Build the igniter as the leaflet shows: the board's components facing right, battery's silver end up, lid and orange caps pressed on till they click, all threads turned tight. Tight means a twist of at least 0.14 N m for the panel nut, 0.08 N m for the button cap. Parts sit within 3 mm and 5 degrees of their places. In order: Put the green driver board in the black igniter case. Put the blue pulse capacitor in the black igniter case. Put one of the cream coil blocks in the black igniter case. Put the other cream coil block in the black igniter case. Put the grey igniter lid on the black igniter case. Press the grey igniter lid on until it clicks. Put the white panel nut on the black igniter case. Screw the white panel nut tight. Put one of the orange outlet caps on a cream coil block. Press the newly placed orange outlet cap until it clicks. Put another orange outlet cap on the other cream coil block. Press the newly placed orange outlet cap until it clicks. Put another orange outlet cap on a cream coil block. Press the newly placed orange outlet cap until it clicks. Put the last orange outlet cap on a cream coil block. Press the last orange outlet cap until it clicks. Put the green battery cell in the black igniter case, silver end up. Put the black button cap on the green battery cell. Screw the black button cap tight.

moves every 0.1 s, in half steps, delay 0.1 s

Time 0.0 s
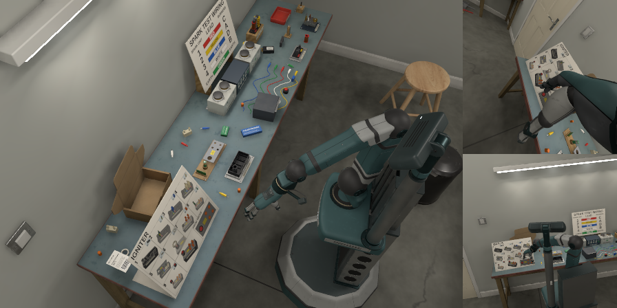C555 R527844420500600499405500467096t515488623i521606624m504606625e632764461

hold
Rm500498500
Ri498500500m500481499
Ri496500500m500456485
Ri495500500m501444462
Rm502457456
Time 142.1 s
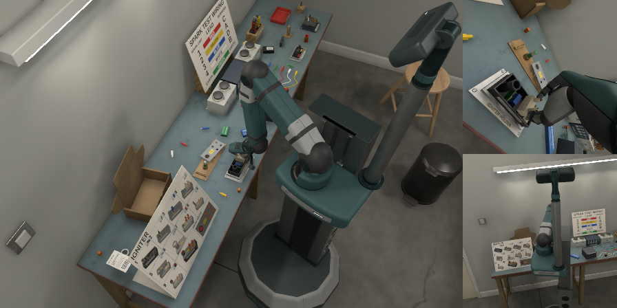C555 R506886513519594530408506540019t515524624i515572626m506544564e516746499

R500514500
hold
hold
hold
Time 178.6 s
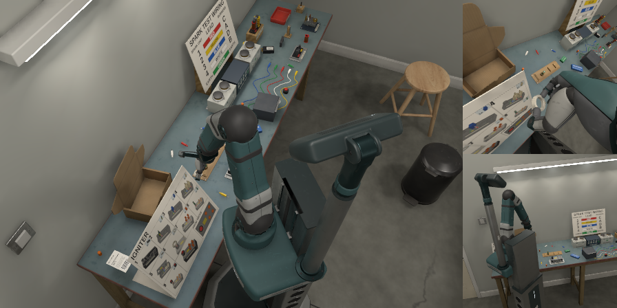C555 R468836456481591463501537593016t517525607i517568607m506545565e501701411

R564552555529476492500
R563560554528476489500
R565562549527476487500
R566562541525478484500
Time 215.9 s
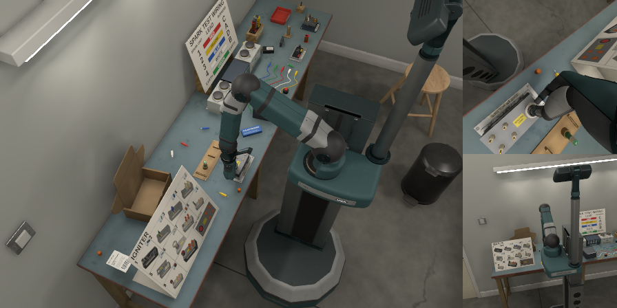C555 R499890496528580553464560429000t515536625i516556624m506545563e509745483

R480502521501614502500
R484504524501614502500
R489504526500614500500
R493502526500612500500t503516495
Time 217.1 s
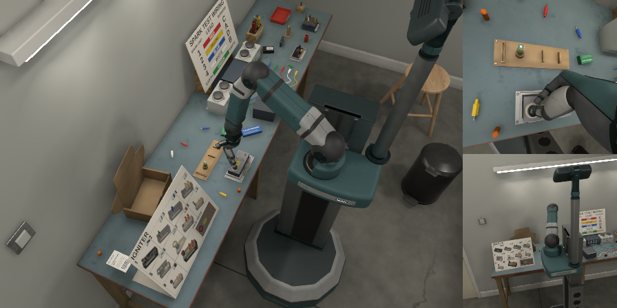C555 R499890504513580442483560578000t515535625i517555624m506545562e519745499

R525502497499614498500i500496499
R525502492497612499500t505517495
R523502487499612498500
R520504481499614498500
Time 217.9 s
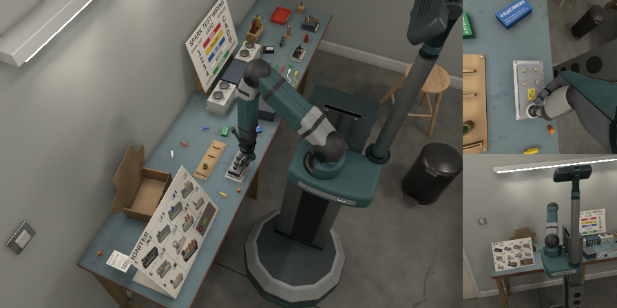C555 R504890501440580490578561513000t513536625i517556624m506545562e517742495

R498504479499578498500
R496504484500560500500t505513496i500496499
R494504491500536500500t502505499i500499500
Rt499499500i500501500
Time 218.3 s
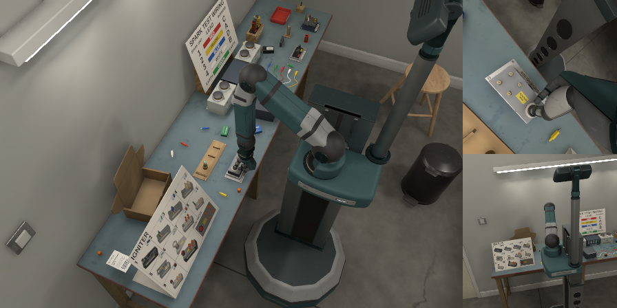C555 R504890499443580520575560473000t515535625i517556624m506545562e514742490

Rt500498500i500503500
hold
Rt500499500
hold
R497494499i499503501
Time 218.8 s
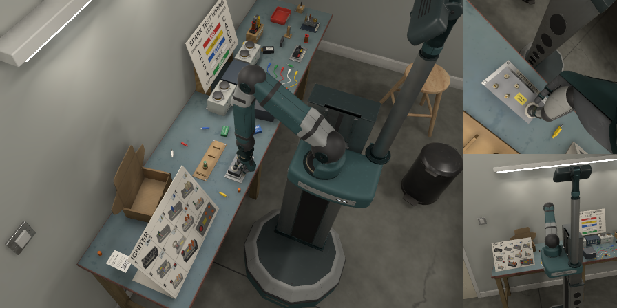C555 R504890499444580522575560471002t514534625i518556623m506545562e514742490

R497488499t500498500i499504502
R497488499
Rt499498500
Ri500499499
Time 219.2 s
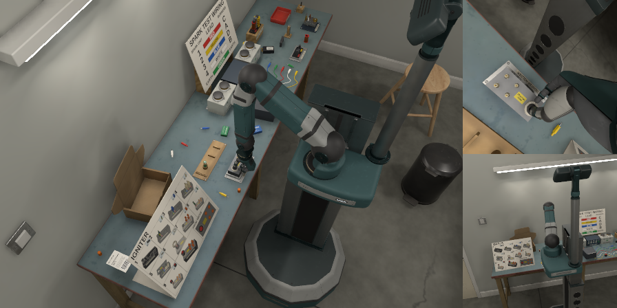C555 R504888498444580522574560471006t514532625i517560625m506545562e515740489

Rt500501500i500498499
R500500500500498500500
R501500504500482500500i500498499
R502500510500462500500
R501500514500438500500
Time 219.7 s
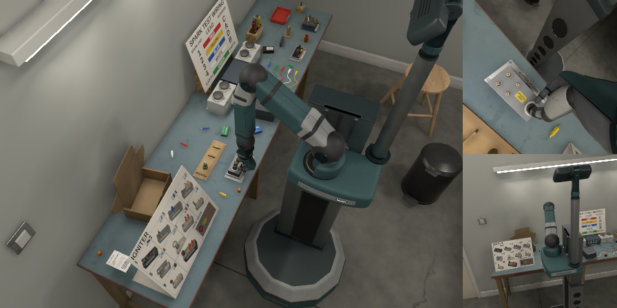C555 R504888499441580514578560482004t514533625i517559624m506545562e515740491

R501500519500420500500
R498500522500406500500
R492500523500396500500
R488500520500392500500
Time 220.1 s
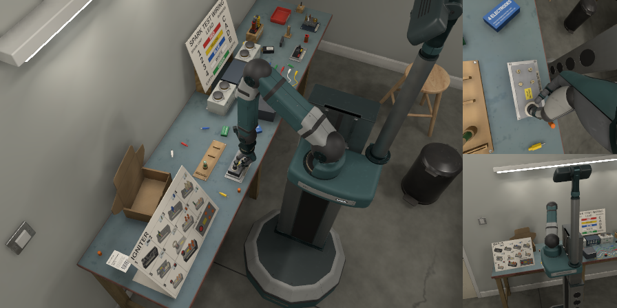C555 R503888502446580474573560534004t514533625i517558624m506545562e519741497

R485500517500390500500i500500501
R482500514500390500500
R479500513501390502500
R477500507501390502500
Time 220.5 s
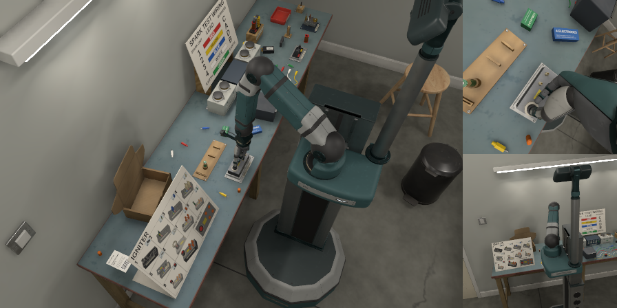C555 R501888504481580443526560576004t514533625i517559625m506545562e521742499

R477500501500390500500t500498500m500500502
R477500496500390500500t500499500i499501500m500499505
R477500492500390500500t501499500m500497506
R480500487500390500500t501500500i499502501m500499507
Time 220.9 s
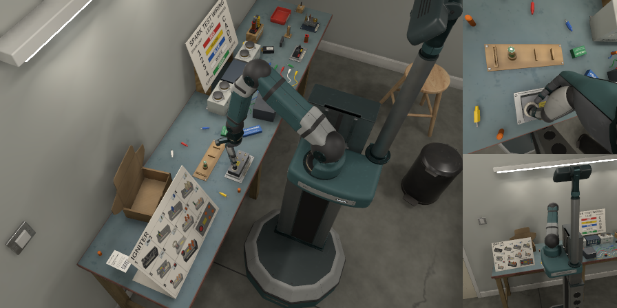C555 R498888504528580447463560571005t514532625i516559625m506543567e518744497

R483500483500392500500t501501500m500500504
R486500482500392500500m500500503
R492500480500390500500m500500502
R496500478500390500500m500500502
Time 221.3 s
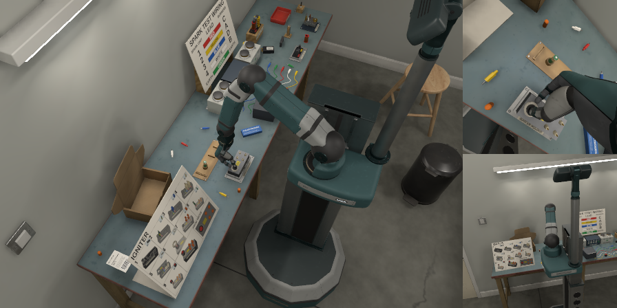C555 R496888501558580484423560522004t515532625i516561626m507543571e513745492

R499500477500390500500m500500502
R504500477500392500500m500500502
R508500477500392500500m500501502
R513500480500390500500
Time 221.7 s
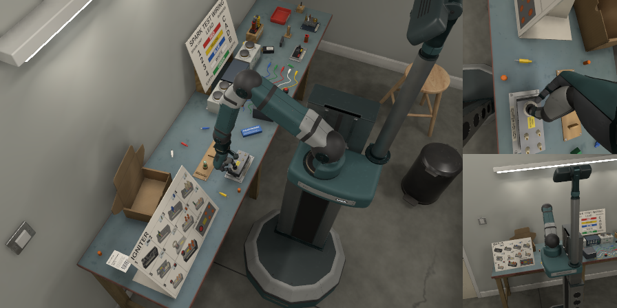C555 R496888498552580531431560459004t515533625i516561626m507543574e510744485

R517500483500390500500
R521500487500390500500
R522500491500392500500
R525500497500392500500
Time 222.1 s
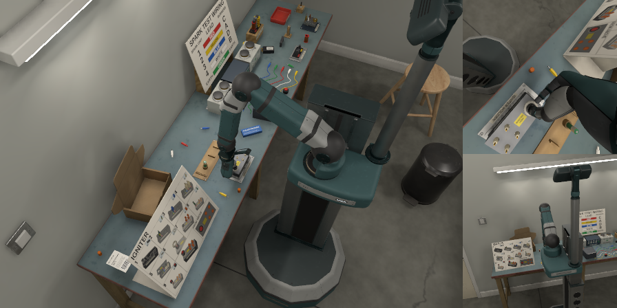C555 R499888496513580559482560422005t515533625i516561626m507544574e509742482

R524500501500390500500
R521500504499394498500i500500499
R518500508500402500500
R514500509500418500500
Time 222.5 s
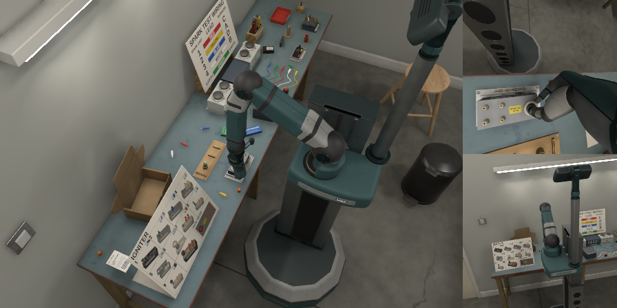C555 R502888497469580552541560432005t515533625i516561625m507544574e511741484

R512502508500436500500t500506500
R507508506500462500500i500501500
R503512503500484500500t500506499
R500512500t500506498i500498500
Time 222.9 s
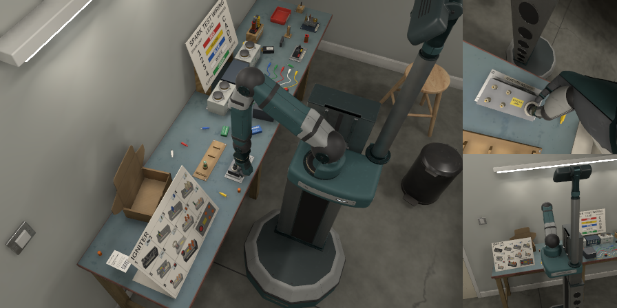C555 R503889497454579539560561448006t515532626i516561625m507544575e512741486

R496512501499502498500t501511497i500495499m500500498
R493510499499520498500m500500497
R490510496499540498500t501512497m500500497
R484510493499562498500m500500497
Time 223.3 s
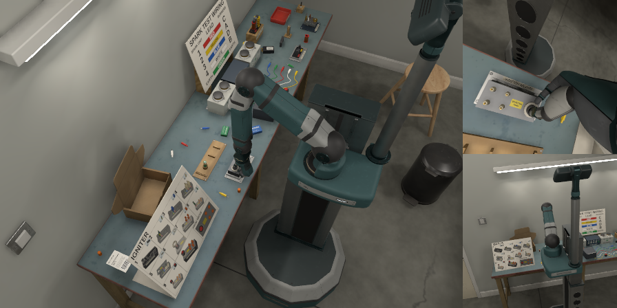C555 R503889497459579545552561441004t514531626i516557624m507544572e511742485

R480510493499580496500m500500497
R477510496497594497500m500500497
R474510500499604496500i500499500
R474510504499608498500
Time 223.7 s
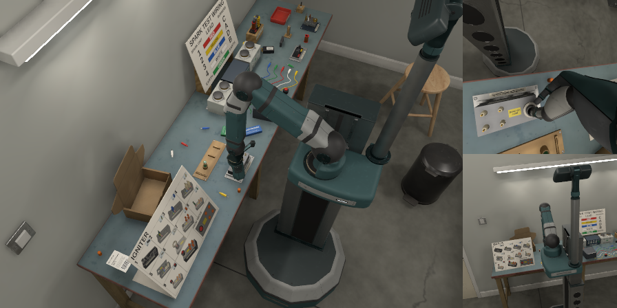C555 R500889496495580560506561421003t512532625i516556624m507544569e509742482

R475512508499610498500
R477512513499610498500
R481512516499610498500
R485512521499610498500
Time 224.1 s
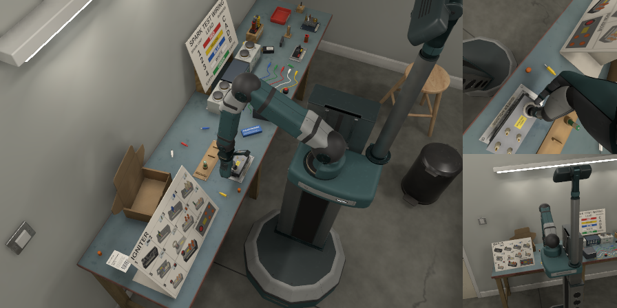C555 R497889497539580546448560440003t512532625i516556624m507544568e509744483

R488512524499610498500
R493512524499608498500
R499512524500608500500t503510497
R505512524500610500500
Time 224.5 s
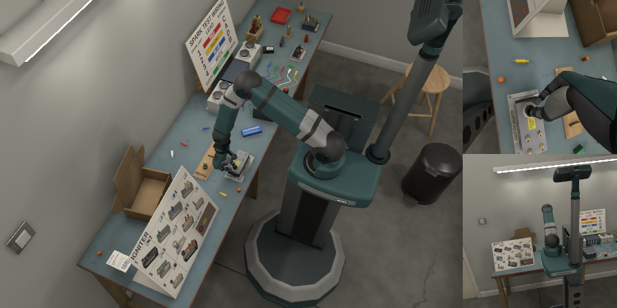C555 R495889500560580504420560494003t513532625i516556624m507544568e511746489

R509512522500610500500
R513512521500610500500
R516512519501610502500
R520512513501610502500
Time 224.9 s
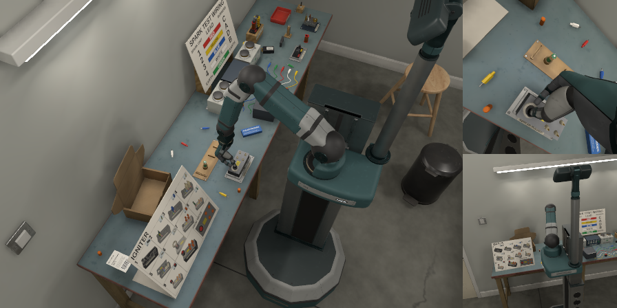C555 R497889503546579460440561552002t514533624i516556624m507544568e515746496

R522510511501608502500
R521504509501600502500t501511497i500499499m500500499
R521502504500592500500t501512497i500499499m500500498
R518502502500576500500t501513496i500498499
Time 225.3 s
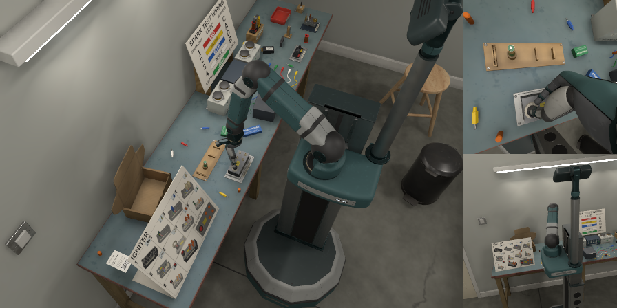C555 R499890504507580440490560579001t515534625i516556623m507544568e519745499

R513504501500558500500t501513496i500496499m500500498
R506502500500534500500t502514496i501495499m500500498
R504502499499514498500t502515495i501495498m500500497
Rm500501498
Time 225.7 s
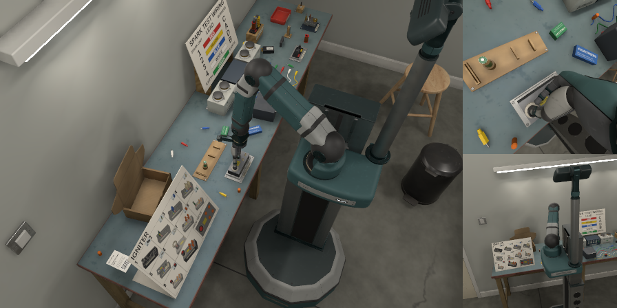C555 R501890504491580441511560579001t514534625i517555623m507544565e520744500

Rm500501498
R500502500500502500500
Rt501512496i500495499
Rt500505499i500498500
Rt500499500i500501500m500500501
R500496500i500501500
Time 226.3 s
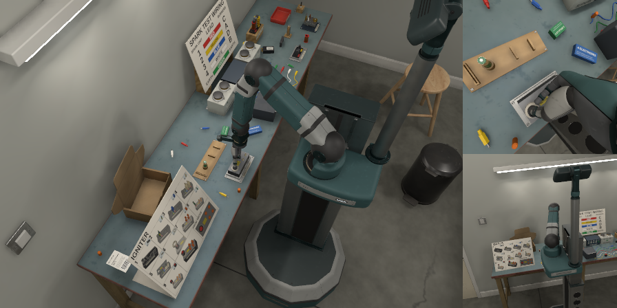C555 R501890504491580441512560579002t514533625i517555623m507545563e520744500

R500488500
R500486500t501501500
hold
Rt500499500m500500502
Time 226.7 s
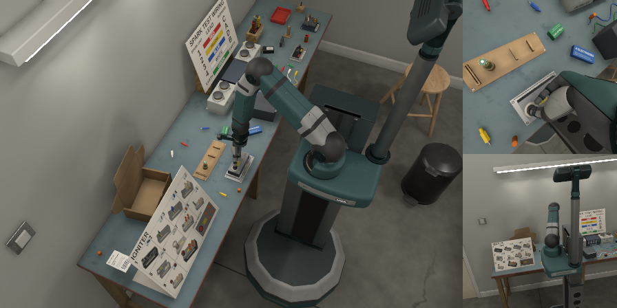C555 R501888504491580441512560579002t515533625i517556623m507545564e521742499

Rt500499500i499502501
R500500500500498500500i499503502m500498505
R496500500500484500500i499503502m499499504
R491500499500464500500t501500500i500502501m499497505
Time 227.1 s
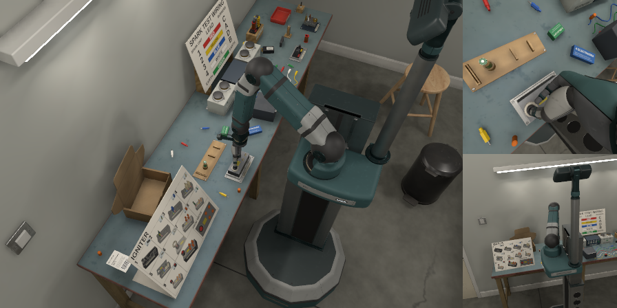C555 R500888504493580440508560579004t514533625i516560625m507544568e520743499

R487500499500442500500i500501500m500499504
R482500498500424500500i500501500
R481500495500410500500m500500502
R481500490500400500500m500501502
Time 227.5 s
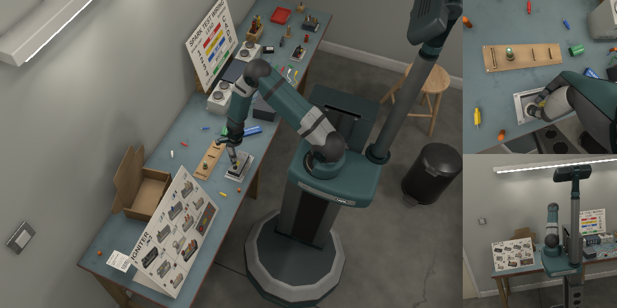C555 R498888504525580445467560573004t515533625i516561625m507542572e518744498

R481500486500396500500
R484500483500396500500
R490500480500394500500
R494500479500394500500
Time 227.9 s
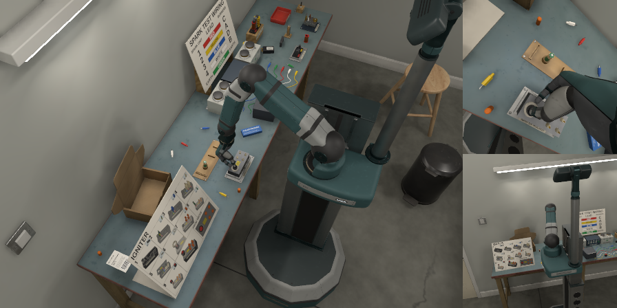C555 R496888501556580478426560529004t515533625i516561625m507543574e514745492

R497500477500396500500
R502500478500396500500
R506500478500394500500
R509500479500394500500
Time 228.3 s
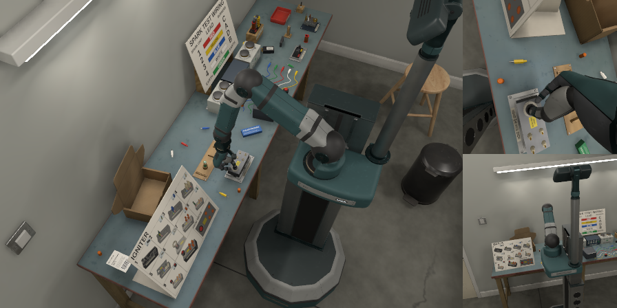C555 R496888498555580524427560468004t515533625i516561625m507543574e511744486

R512500482500394500500
R517500484500394500500
R521500487500394500500
R523500493500396500500
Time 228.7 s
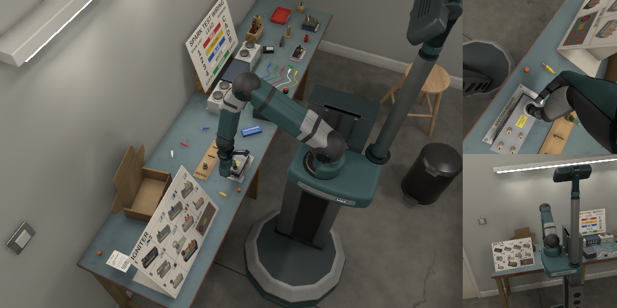C555 R498888496522580556470560426004t515533625i516561625m507543574e509742482

R523500497499396498500
R522500502499394498500
R521500504500400500500
R518500508500406500500
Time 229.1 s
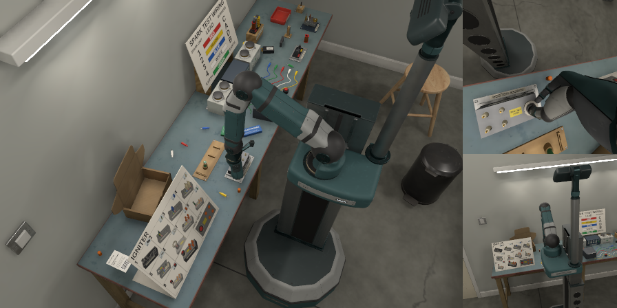C555 R502888496478580556530560426005t515533625i516561626m507543574e511741483

R514502509500422500500
R510502509500438500500t500504500
R507508506500462500500t500506500
R503512501500484500500
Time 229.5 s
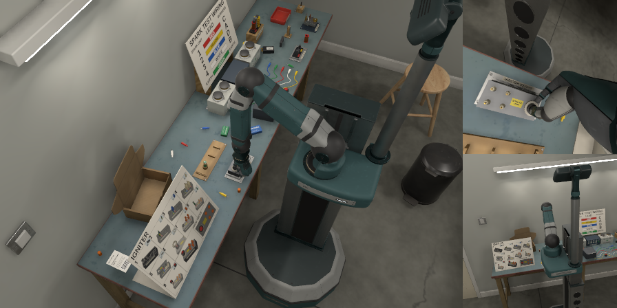C555 R503889497455580540560560447002t515535625i516560625m507543574e512741486

R500512500500496500500t500502499i500498500
Rt500508497i500496499m500500498
R496506500500518500500t500512496i501496499m500500497
R490504497500540500500t501515495i501495499m500500497
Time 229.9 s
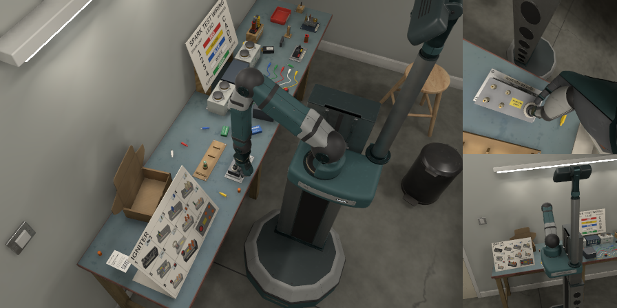C555 R503890497456580541559560446001t516534625i516556624m507544572e512742486

R486504493500560500500t501515495m500500497
R482504492500578500500t501516495i501494498m500500497
R478504494500594500500t501515495i501493497m500500497
R474504495501602502500m500500497
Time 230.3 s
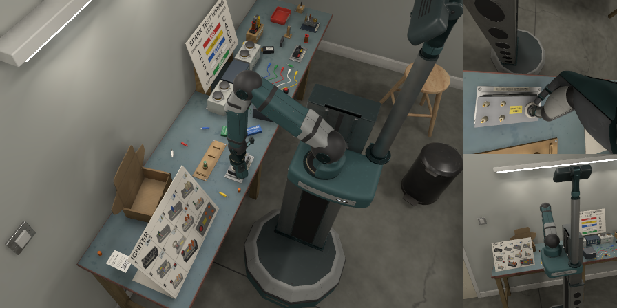C555 R502890496483580557523560423000t515535625i517556624m507544569e510743483

R472504500501608502500t503515495m500500497
R472504505500610500500m500500497
R471502509500610500500i500494498m500500497
R475502514501608502500i500494499
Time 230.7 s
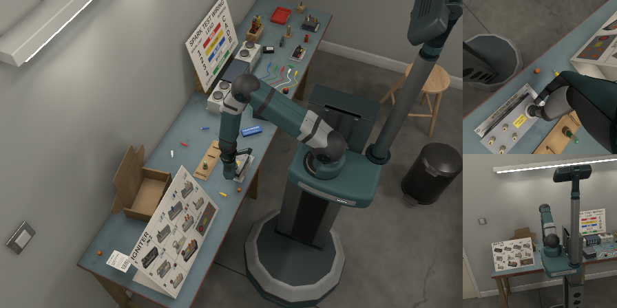C555 R498890496529580553462560430000t515534625i517555624m507544565e509745483

R480502519501608502500m500501498
R483502522501610502500
R488504524501610502500
R493504526500608500500t503516495
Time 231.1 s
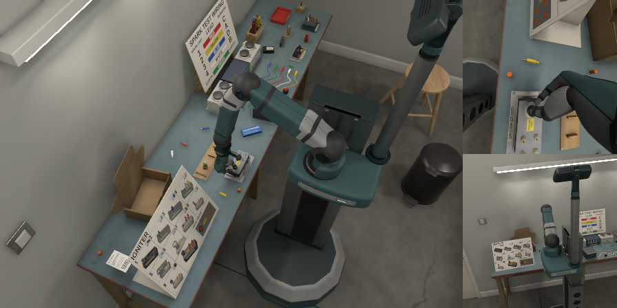C555 R496890499558580517424560477001t515534625i516555624m507545563e510746488

R498504527500608500500i501495498
R502504527501610502500
R508502525501610502500
R513502523500610500500i500496499
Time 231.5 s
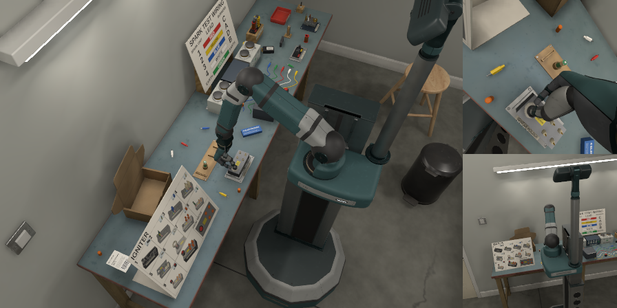C555 R496890502553580471430560538001t515534625i517555624m507545563e514747494

R516502519500610500500
R519502516500608500500
R522502511500602500500t504517495
R522502506500594500500
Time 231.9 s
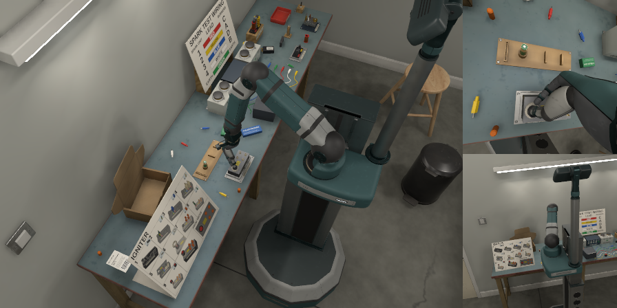C555 R499890504518580443476560576001t514534625i517554624m507545563e518745499

R519502503499578498500
R515502500497560499500t505514496i500497499
R511502500499538498500t502506499i500499500
Rt501499500i500501500
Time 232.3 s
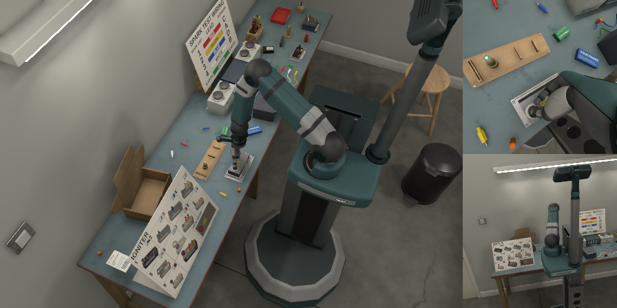C555 R500890504492580441510560580001t513534625i517554624m507545563e520744500

Rt501497500i500503500
Ri499503500
hold
Ri499503501
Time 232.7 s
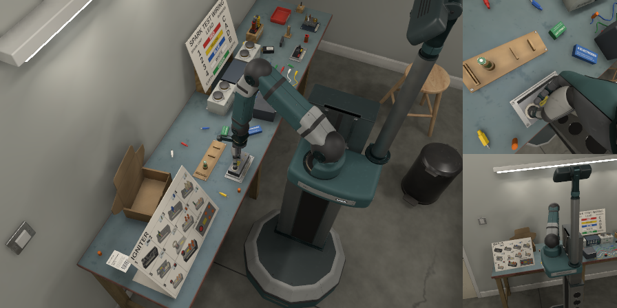C555 R500890504491580441511560579002t513532625i518554623m507545563e520744500

R502486499i499504501
R502470499t502498500
R502460499i498504501
R502458499t503495501
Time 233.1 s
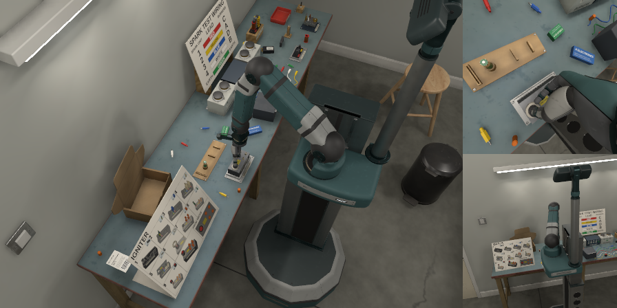C555 R501885504491580441512560579003t513533624i517558624m507545563e521740499

R500472500t502495501m500500501
Rt500499500m500499505
Rt500502500m500499504
Ri500501501m499499507
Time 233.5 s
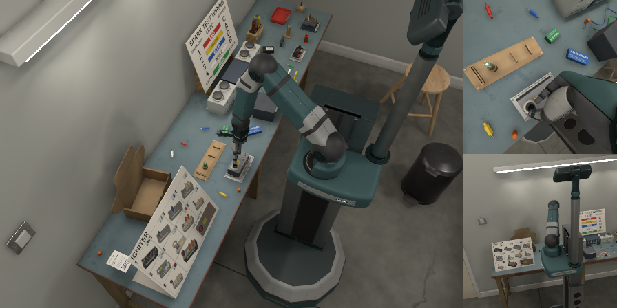C555 R501882504491580441512560579007t515530625i516560625m507544567e523737497

R500498500m500500502
Rt500498500i499505501m500500501
R500500500t500486502i499518502m500500501
Rt500471501i499530501m500500502
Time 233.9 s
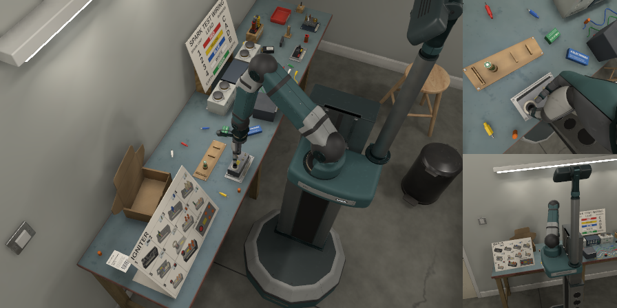C555 R501881504491580440512560579011t515528625i515566626m507543569e523737497

Rt500462499i499538498
Rt501470497i501528497m500500504
Rt500481496i501516496
Ri501508498
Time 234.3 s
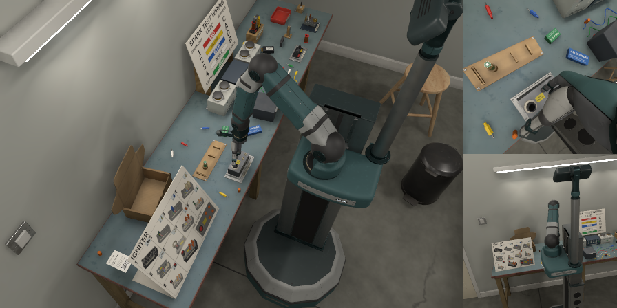C555 R501881504491580441512560579066t515491624i515600625m507543573e523737497

Rt500497499i501507498
Ri500508497
R500500500500500500500t500504501i500503499
R500502500503490503500t500516501i500490500
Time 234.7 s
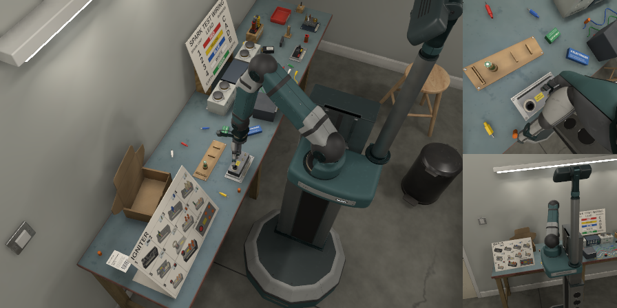C555 R501881504491580440512560579069t515488623i515601625m507543574e523737497

R500504500507476508500t500516499
R499506496513462512500t500513496i500490498
R498508494517452515500t500510490i500491489
R499510492521442515500t500511484i500488482
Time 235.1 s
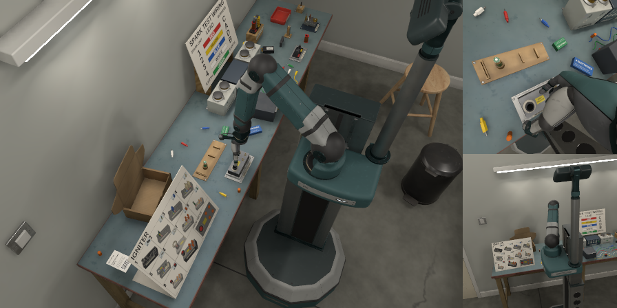C555 R501883503499584446487553584043t515507620i515587623m507543574e522737497

R499510492527434515500t501511487i501490485
R498512490532432515500t500505495i500496496
R498512490533434513500t500503498i500499501m500500499
R498512490536434509500t500502498i500497498m499500500
